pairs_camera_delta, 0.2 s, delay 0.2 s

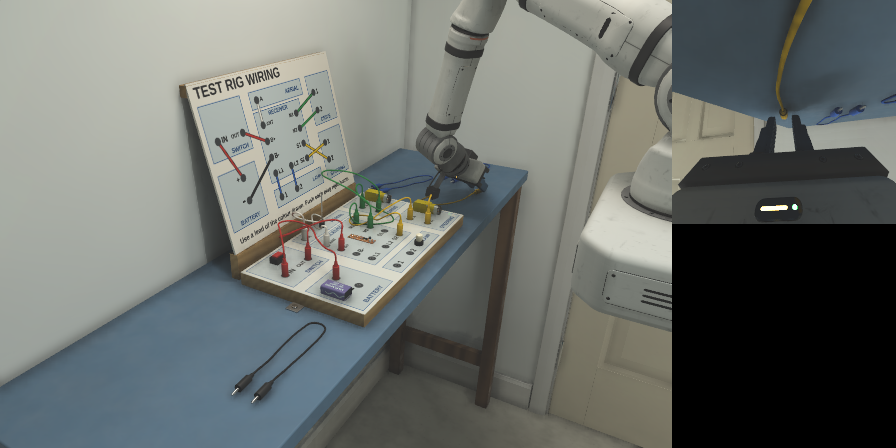R 344 -96 1377, 58 33 74, -67 -32 67, 22. Base. Camera 1346, 0 -90 -43

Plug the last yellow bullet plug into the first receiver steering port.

position x=+2 y=+10 z=+6 rotation rx=+0.0 ry=+0.0 rz=-0.1 | base forward=+0 left=+0 turn_left=+0.0
